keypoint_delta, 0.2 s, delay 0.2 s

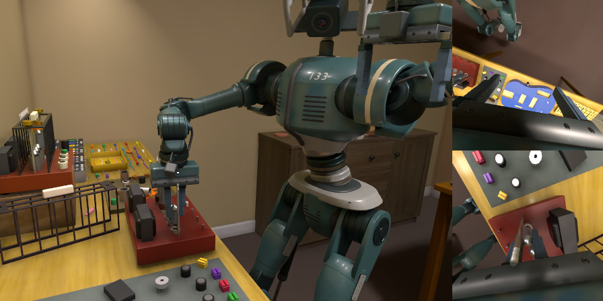R -117 342 722, 0 100 0, -95 0 -30, 19. L 273 28 519, 0 100 0, 56 0 -83, 110. Base. Camera 437, 1 25 97, 100 -2 0

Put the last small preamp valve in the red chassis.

R500519501482500495519500506 L500500500 B500500500
